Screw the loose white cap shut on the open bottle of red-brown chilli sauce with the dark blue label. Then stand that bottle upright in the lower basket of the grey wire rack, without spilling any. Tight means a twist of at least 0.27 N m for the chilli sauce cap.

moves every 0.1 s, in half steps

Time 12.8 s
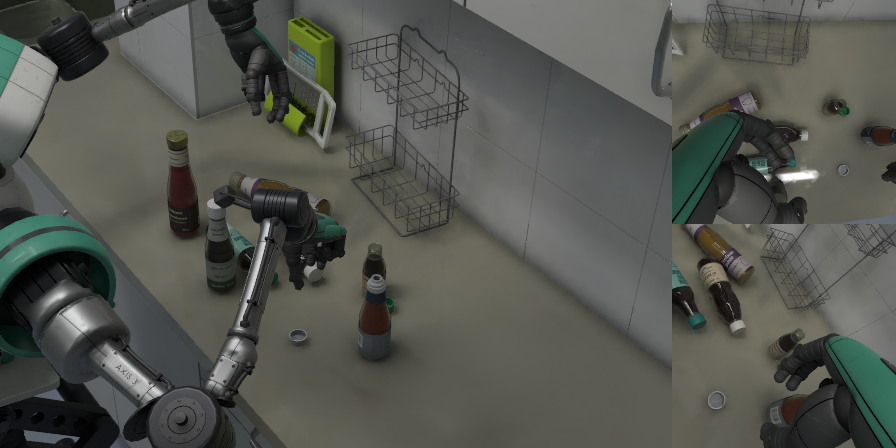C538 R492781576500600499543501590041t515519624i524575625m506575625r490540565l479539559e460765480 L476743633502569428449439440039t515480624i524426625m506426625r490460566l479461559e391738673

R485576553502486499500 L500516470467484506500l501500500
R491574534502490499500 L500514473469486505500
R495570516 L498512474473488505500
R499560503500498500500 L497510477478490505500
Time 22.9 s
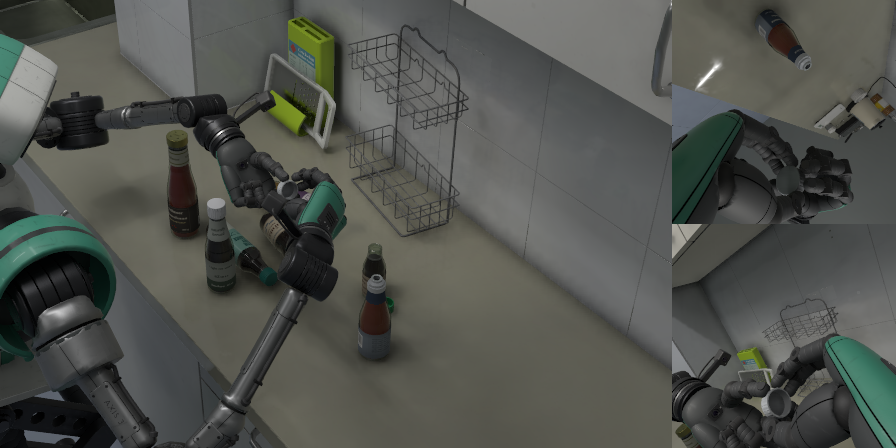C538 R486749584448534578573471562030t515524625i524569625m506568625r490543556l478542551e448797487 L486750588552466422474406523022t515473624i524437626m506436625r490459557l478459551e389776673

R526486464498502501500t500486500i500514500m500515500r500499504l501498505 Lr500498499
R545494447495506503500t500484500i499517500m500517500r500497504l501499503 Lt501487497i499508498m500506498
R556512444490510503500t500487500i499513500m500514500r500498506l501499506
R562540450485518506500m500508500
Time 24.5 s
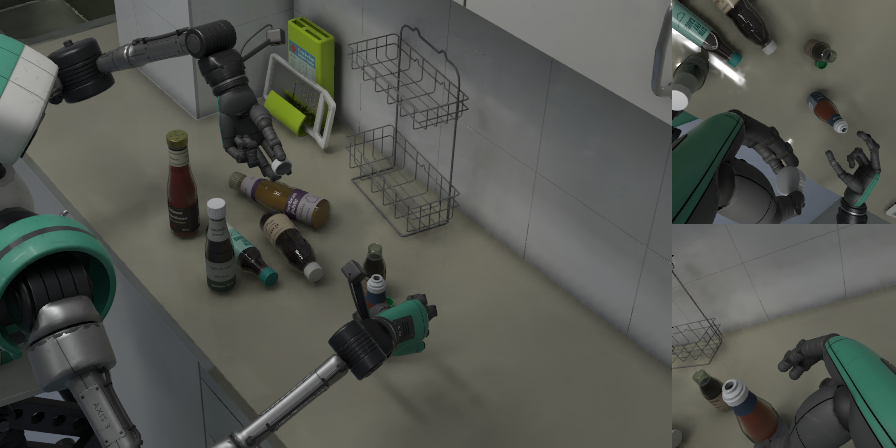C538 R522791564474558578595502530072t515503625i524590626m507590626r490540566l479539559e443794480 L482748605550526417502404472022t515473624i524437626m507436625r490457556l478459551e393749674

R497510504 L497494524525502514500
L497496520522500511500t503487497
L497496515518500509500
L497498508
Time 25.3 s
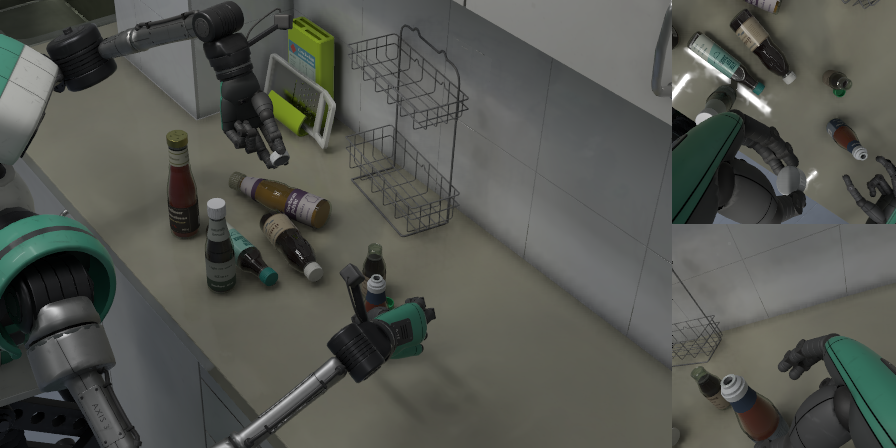C538 R522792565475558578595501530072t515503625i524590626m507590626r490540566l479539559e442795480 L481748610546543423510411456022t516474624i524437626m507436625r490457556l478459551e395742671

R483538550i500496500m500495500
R486534546t500502500i500497500
R488528538502500499500t500502500
R491522530t500503500
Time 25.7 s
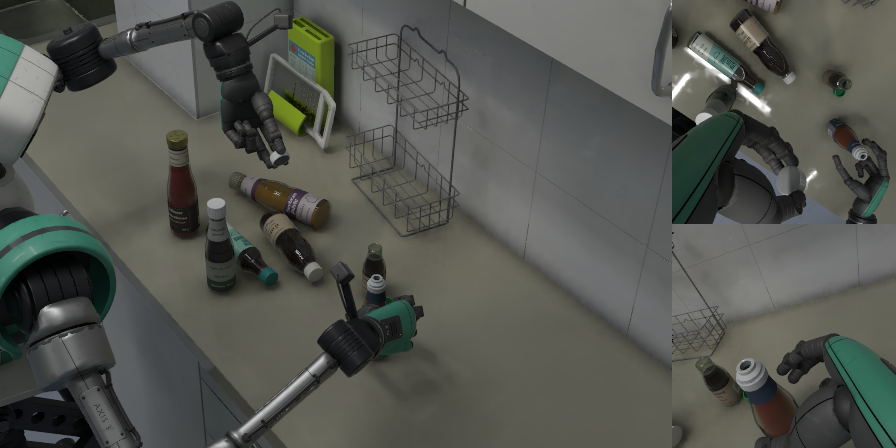C538 R519800574476558578596501529064t515506625i524585626m506585626r490540566l479539559e442797482 L481748610546543423510411456022t516474624i524437626m507436625r490457556l478459551e395742671

R493512517
Rt500504500i500497500m500497499r500500499
Rt500500499i500500499m500500499r499500500
R500500500t500504500i500498500m500498500r500500499 Lt500487497m499505498
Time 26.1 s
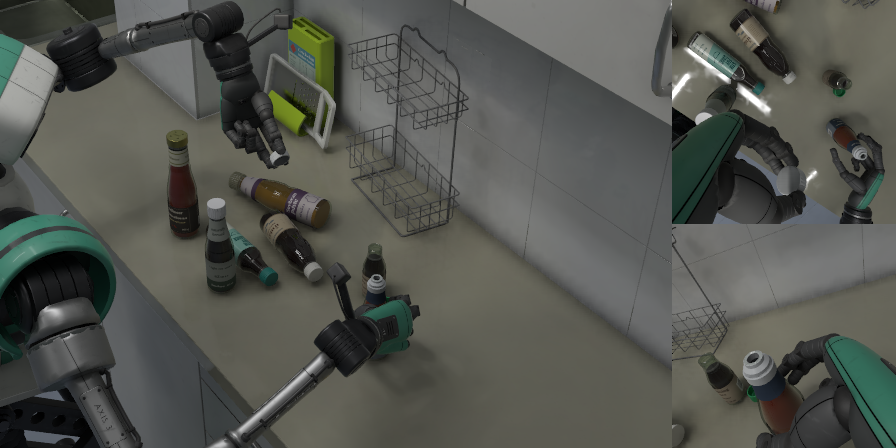C538 R518802577476558578596500529058t515510624i524583625m506583625r490540566l479539559e442798483 L481748610546543423510411456022t516474624i524437626m507436625r490457556l478459551e395742671

Rt500499500i500502500m500502501r500500501
Rt500505500i500495500m500495500
Ri500495500m500495500
hold
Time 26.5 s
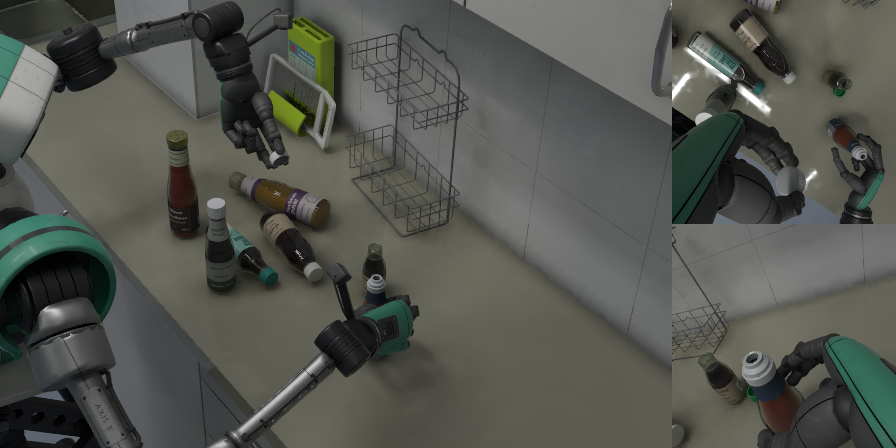C538 R518802577476558578596500529052t515513625i524580625m506581625r490540567l479539559e442798483 L481748610546543423510411456022t515474624i524437626m506436625r490457556l478459551e395742671

Rt500504500i500495500m500501500r500500499
Rt500504500i500495500m500501500
Rt500504500i500495500
Rt500504500i500501500
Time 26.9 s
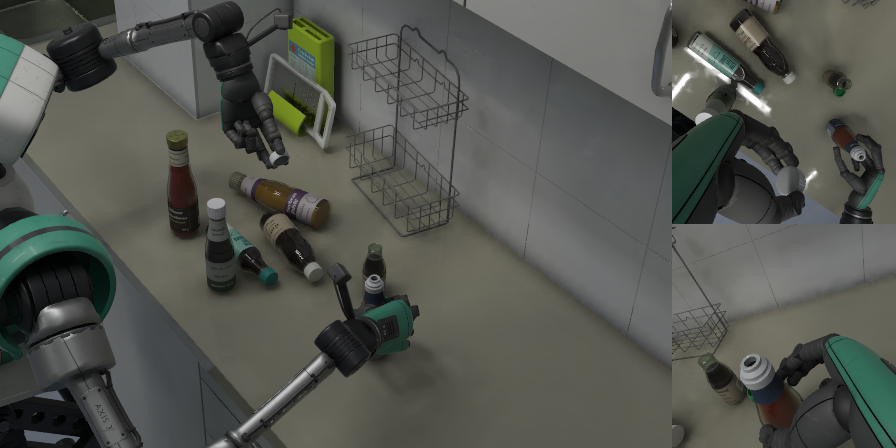C538 R518802577476558578596500529045t515518624i524575625m506581625r490540566l479539559e442798483 L481748610546543423510411456022t515474624i524437626m506436625r490457556l478459551e395742671

Rt500504500
Rt500504500
Rt500504500
Rt500504500
Rt500504500
Rt500507498i500496499m500496499
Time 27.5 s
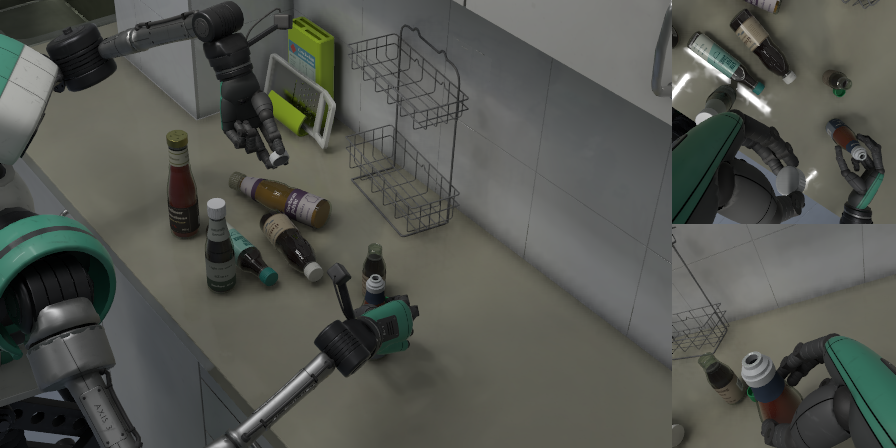C538 R518802577476558578596500529041t515523625i524578625m506581625r490540566l479539559e442798483 L481748610546543423510411456022t515474624i524437626m506436625r490457556l478459551e395742671

Rt502523493i499487498m499488497r500500498l500500498
Rt504537485i498479496m499480495r500500497l501500497
Rt504540482i498478495m499479494
Rt504541481i498477494m500479493r500500497l501501497 Lt502487497
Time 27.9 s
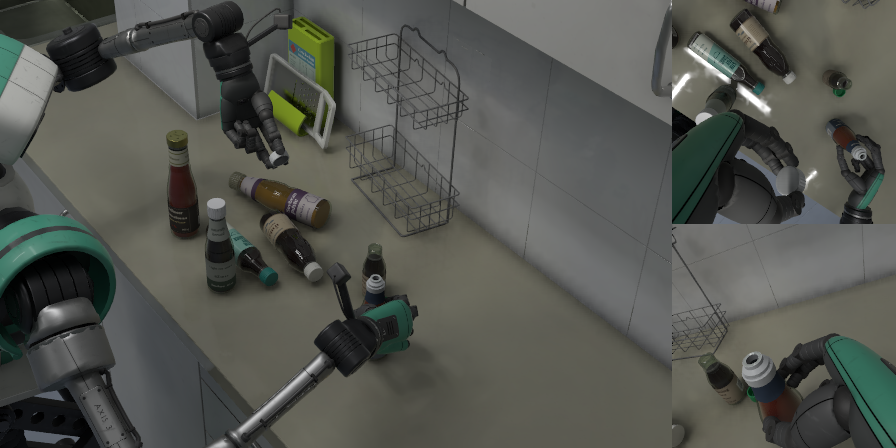C538 R518802577476558578596500530035t516526624i524575625m506577625r490540563l479540556e442798483 L481748610546543423510411456022t515474624i524437626m506436625r490457556l478459551e395742671

Rr500500497
R500488500m500479493l500500498 L499498507506502503500
R501468502i497477494r500500497l500500498 L499496516515502508500
R496444509500502500500 L497492524524502512500
R485428524500506500500t506541481r500501497l500501498 L494492528532502517500e506442472
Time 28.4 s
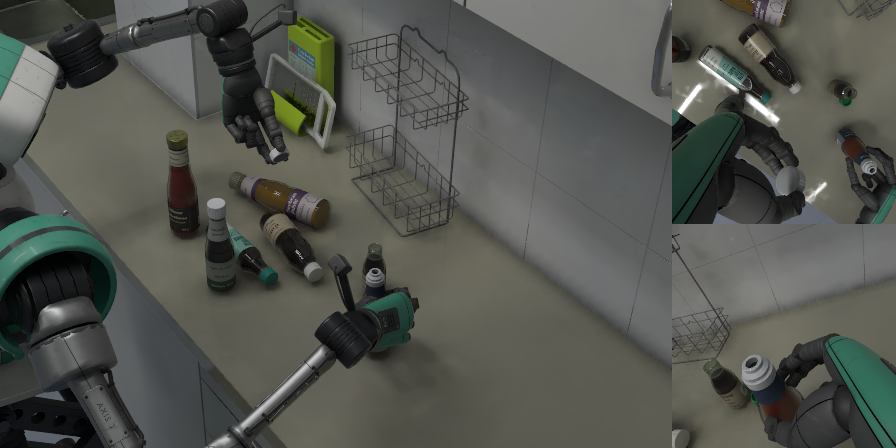C538 R518798578476558578596501529035t514526624i524574625m507578625r490540560l479540554e443796482 L481748612544550425513414450022t516474624i524437626m506436625r490457556l478459551e396738669

R470428547500512500500e516486496 L493492533535502520500e502424465
R454446572500518500500e526476502 L493492535537502519500e501424459
R442464591500524500500t507541481r499501498l500501498e532482513 L494490537537502519500e504436455
R436476597500526500500e538498534 L494494537537502519500e507446449
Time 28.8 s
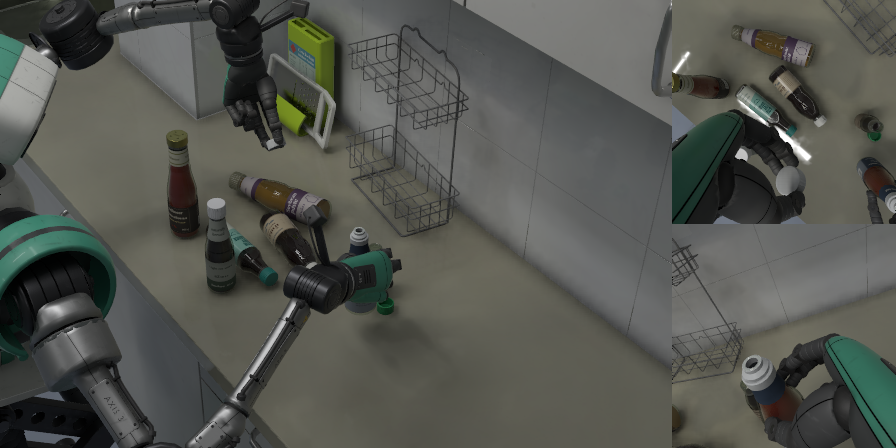C538 R510786591485559580598501518035t514526624i524574625m507578625r490541557l478541552e449791483 L480747620533574442523434429022t516474624i524437626m506436625r490457556l478459551e396724661

R438476598503528501500e542522564 L496494536537502519500e508452446
R440476597503528501500t508541481r500502499e545536590 L495494534537502519500e509458443
R440476597500528500500 L495492534537502519500e513468443
R437476596500528500500 L495492534537502519500
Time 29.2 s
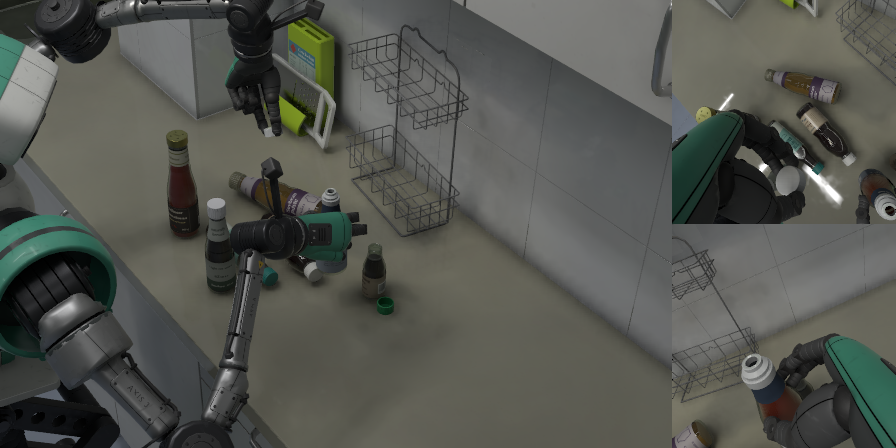C538 R498782611500558581600501499035t515526624i524574625m507577625r490543556l478542551e458797500 L478747628521590462529457414022t516474624i524437626m506436625r490457556l478459551e398716650

R439476595500526500500 L496494531537502519500
R440478592502524499500 L495498530534502518500e514490450
R447480584500522500500 L496498527532502517500e507486449
R452482572500520500500 L495496525530502514500e505484453
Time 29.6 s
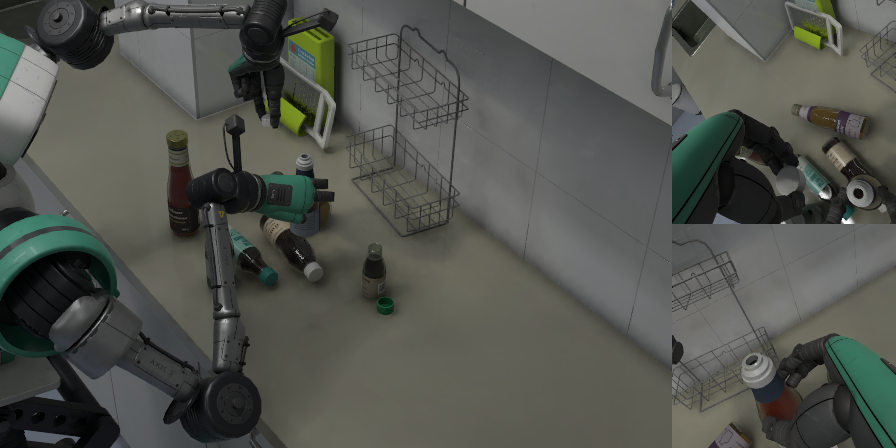C538 R487778629514558580598501481035t516526624i524574625m507577625r490543556l478542551e463802528 L477747635508598485532483407022t516474624i524437626m506436625r490457556l478459551e401713640

R460482562500518500500 L497496520524502512500e504490460
R467488549500514500500 L498498517521502509500e504494469
R477490534500508500500 L498496513514500506500e503496480
R488496515500504500500 Le500498491
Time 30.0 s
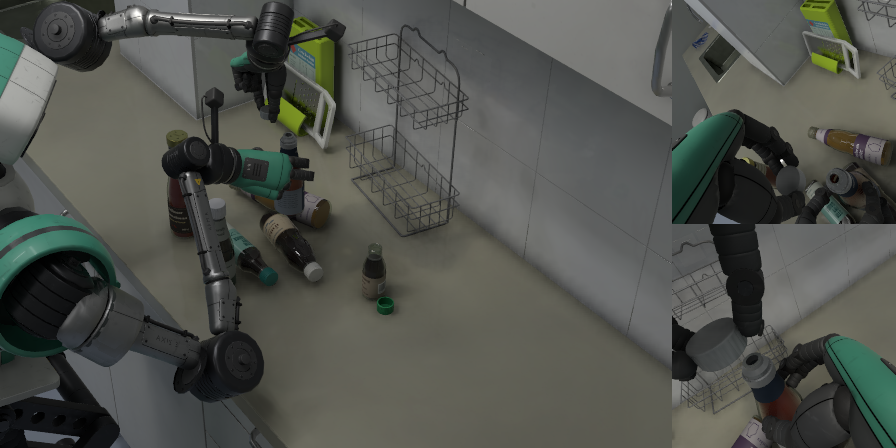C538 R481775640523559578596501471035t516526624i524574625m507577625r490543556l478542551e462800545 L476746639501600499531499405022t516474624i524437626m506436625r490457556l478459551e402712633

hold
hold
hold
hold
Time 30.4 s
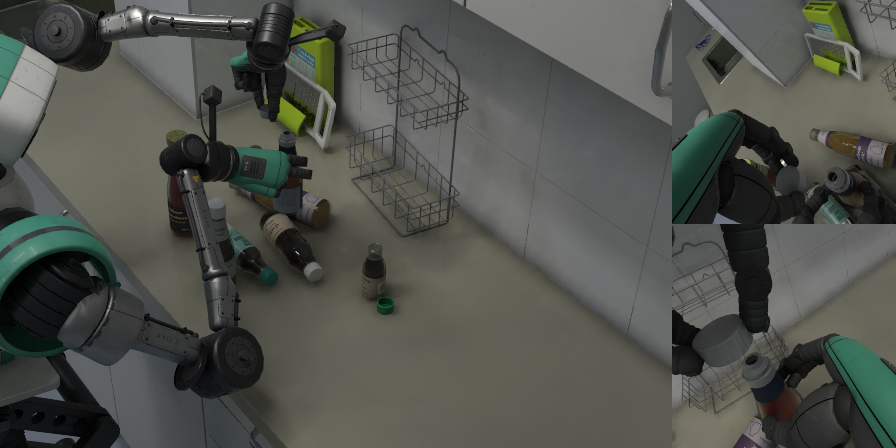C538 R480775640523559578596501471035t516526624i524574625m507577625r490543556l478542551e462800546 L476746640501600500531500405022t516474624i524437626m506436625r490457556l478459551e402712633

hold
L513512504t502481494i498511496m500508497
L529522508503500501500t502479493i497512496m500509496
L535530507t502477493i497513496m500510496
L531528507503500501500
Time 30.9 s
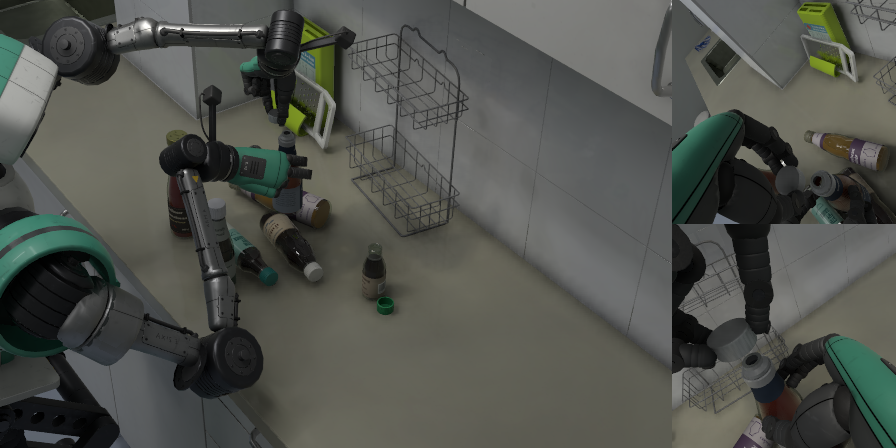C538 R480775640523559578596501471035t516526624i524574625m507577625r490543556l478542551e462800546 L480749641500600501531500405021t516473624i524437626m506436625r490457556l478459551e406717629

L518528504503500501500
L506524503
L501514502
hold
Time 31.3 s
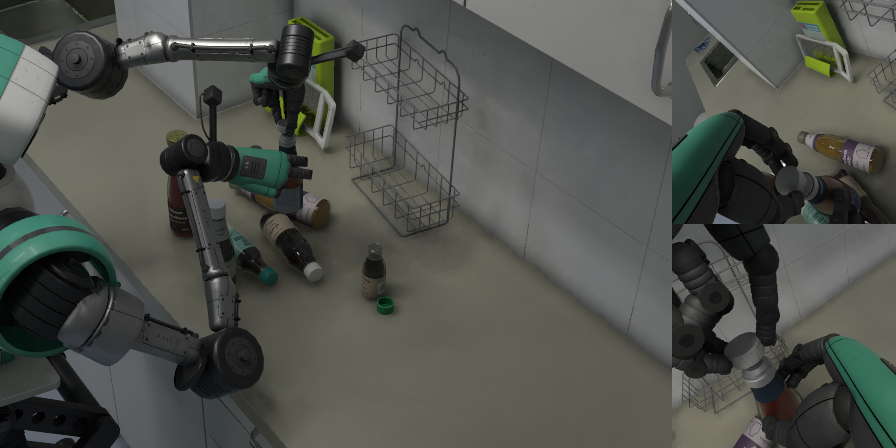C538 R480775640523559578596501471035t516526624i524574625m507577625r490543556l478542551e462800546 L483755642499600502532502405021t515473624i523437626m506436625r490457556l478459551e408721628

Rt504542480m499480494 L499500498
hold
hold
L498498501
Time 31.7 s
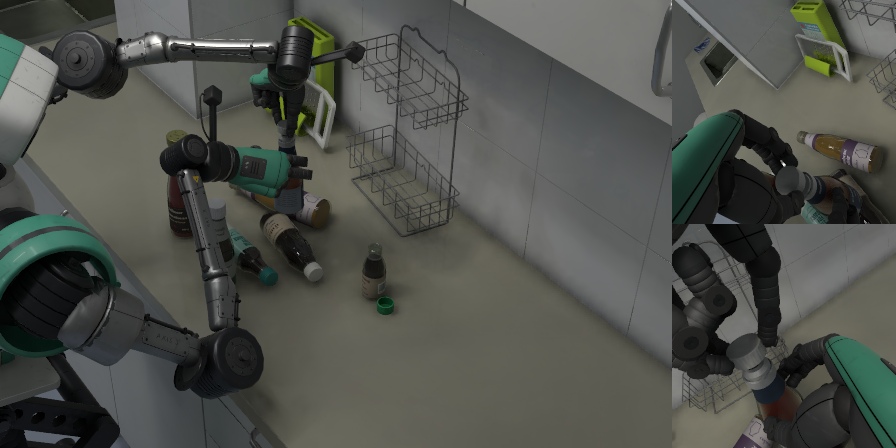C538 R480775640523559578596501471035t515526624i524574625m507577625r490543556l478542551e462800546 L483755641500600502532502405021t515473624i523437626m506436625r490457556l478459551e408721628

L498504501e501506511
L500514500e503508514
L502520499e502510512
L500516500e501506511
